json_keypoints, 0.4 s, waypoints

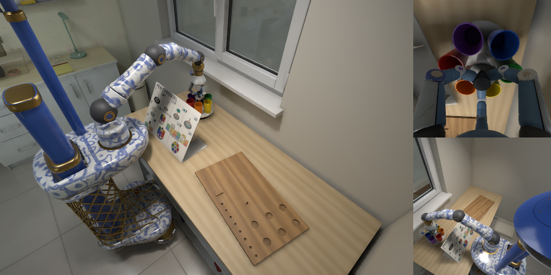R 655 101 884, 0 0 -100, 83 -56 0, 23, tips 0 -19 131, 17 9 132, -18 9 132. Base. Camera -62 -865 1675, 45 55 -70, 78 -63 0
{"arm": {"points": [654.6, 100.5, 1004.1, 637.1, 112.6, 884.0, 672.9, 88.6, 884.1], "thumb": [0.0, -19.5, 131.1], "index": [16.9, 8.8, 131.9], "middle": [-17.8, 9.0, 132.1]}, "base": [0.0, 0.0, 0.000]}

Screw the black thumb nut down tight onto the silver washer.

{"arm": {"points": [655.0, 101.9, 1004.7, 653.7, 116.5, 884.8, 657.1, 88.5, 884.7], "thumb": [0.0, -9.2, 125.1], "index": [0.2, 1.9, 120.6], "middle": [-0.6, 0.1, 120.1]}, "base": [0.0, 0.1, 0.000]}
